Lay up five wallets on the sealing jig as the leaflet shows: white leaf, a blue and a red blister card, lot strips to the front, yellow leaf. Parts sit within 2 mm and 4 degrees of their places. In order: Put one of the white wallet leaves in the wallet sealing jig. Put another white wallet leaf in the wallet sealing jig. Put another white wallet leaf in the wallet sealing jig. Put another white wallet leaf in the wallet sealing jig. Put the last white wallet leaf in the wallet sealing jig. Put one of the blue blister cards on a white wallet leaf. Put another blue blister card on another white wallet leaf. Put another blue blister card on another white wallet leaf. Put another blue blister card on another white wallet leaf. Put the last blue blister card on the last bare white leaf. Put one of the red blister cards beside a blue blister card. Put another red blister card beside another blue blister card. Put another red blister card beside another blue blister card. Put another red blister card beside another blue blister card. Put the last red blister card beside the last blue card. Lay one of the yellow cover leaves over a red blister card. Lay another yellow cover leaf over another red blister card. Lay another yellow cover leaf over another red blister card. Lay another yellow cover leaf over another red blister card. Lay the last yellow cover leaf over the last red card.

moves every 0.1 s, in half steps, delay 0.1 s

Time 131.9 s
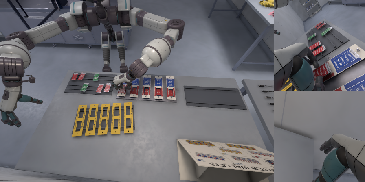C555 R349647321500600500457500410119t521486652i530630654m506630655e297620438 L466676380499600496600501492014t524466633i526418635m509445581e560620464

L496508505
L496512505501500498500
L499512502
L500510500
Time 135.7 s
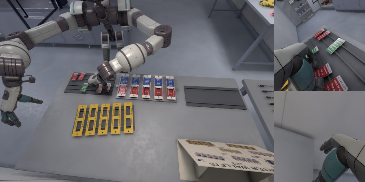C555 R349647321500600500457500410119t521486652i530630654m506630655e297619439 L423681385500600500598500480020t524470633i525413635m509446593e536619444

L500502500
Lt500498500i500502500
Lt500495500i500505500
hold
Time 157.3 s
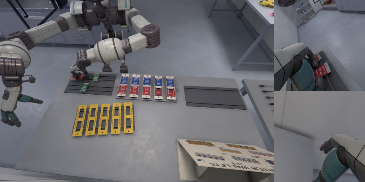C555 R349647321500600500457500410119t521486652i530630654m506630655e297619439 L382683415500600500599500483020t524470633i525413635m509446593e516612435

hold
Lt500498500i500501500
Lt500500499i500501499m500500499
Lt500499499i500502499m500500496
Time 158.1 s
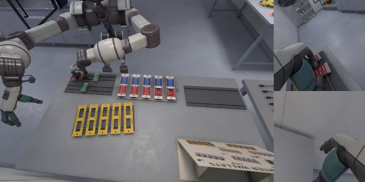C555 R349647321500600500457500410119t521486652i530630654m506630655e297619439 L382683415500600500599500483014t524466633i526417634m509446588e516612435

Lm500500496
Lm500500496
L500490500i500503500
L500468500m500499498
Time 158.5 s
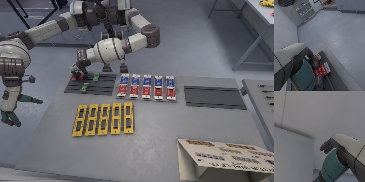C555 R349647321500600500457500410119t521486652i530630654m506630655e297619439 L382683415500600500599500483014t524466632i526417634m509446582e516612435

L515444494e517470511
L544426488500498500500t501497499
L583434476
L612460469500498500500e589502544
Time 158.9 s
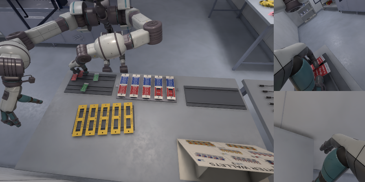C555 R348647321500600500457500410119t521486652i530630654m506630655e297620439 L387671414500600500599500484014t524466633i526418635m509445581e519607437

L632490462e596514550
L637500462501498498500e597516556
L638504464501498498500e593526558
L636500463e584524558
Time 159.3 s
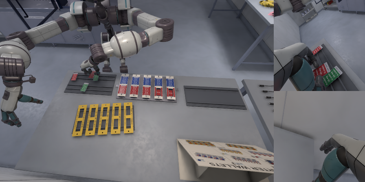C555 R349647321500600500457500410119t521486652i530630654m506630655e297620438 L413668407499600499599501485014t525466633i526418635m509445581e538609447

L636502463501498498500e573518556
L637502462500496497500e569516558
L639504463e561520554
L639504463501498498500e556516555
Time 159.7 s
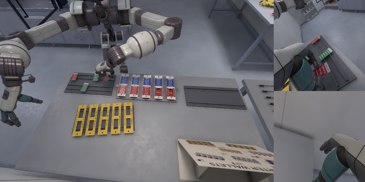C555 R349647321500600500457500410119t521486652i530630654m506630655e297619439 L440668399499600499599501487014t525466633i526418635m509445581e554613459

L639502460501498498500e550512553
L637500462e544508550
L638506464500496497500e536516541
L636500460e532506540
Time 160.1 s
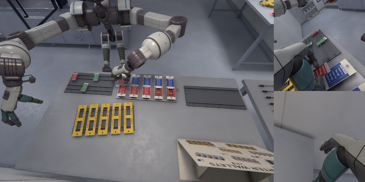C555 R349647321500600500457500410119t521486652i530630654m506630655e297620438 L468668392499600499599501488014t525466633i526418635m509445581e564617469

L637504462e524506531
L637502462500498497500e521510528
L637502462e514508520
L637502462500498497500e510504513
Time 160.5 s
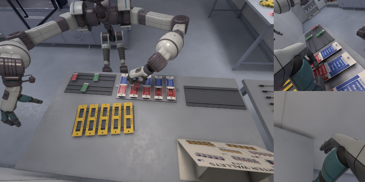C555 R349647321500600500457500410119t521486652i530630654m506630655e297620439 L495668384499600498600501490014t525466633i526418635m509445581e570619477

L636506463500498497500e505504504
L635512465e502506501
L612526469500498497500t500497500i500504499e498510496
L576542478e497512495
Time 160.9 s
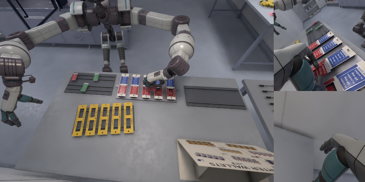C555 R349647321500600500457500410119t521486652i530630654m506630655e297620438 L522669377499600498600501491014t525466633i526418635m509445581e572621479

L537546490
L514528496
hold
hold
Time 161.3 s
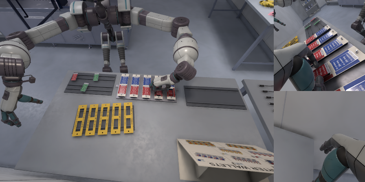C555 R349647321500600500457500410119t521486652i530630654m506630655e297619439 L529676375499600498600501492014t524466634i526419635m509445581e571623478

hold
L500506500
L500512500500502497500
L499514502
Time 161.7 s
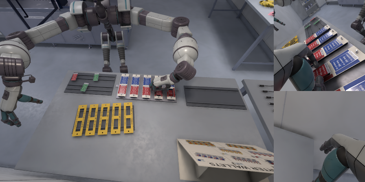C555 R349647321500600500457500410119t521486652i530630654m506630655e297619439 L529676375500600498600500492014t524466634i526418635m509445581e571623478

L499512502
L500508500
L500506500t500498499i500502499
Lt500499500i500501500
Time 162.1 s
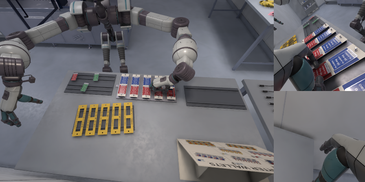C555 R349647321500600500457500410119t521486652i530630654m506630655e297619439 L529679375501600498600499491014t524466634i526418635m509445581e571624478

Lt500501500i500499500
hold
Lt500502500i500498500
hold
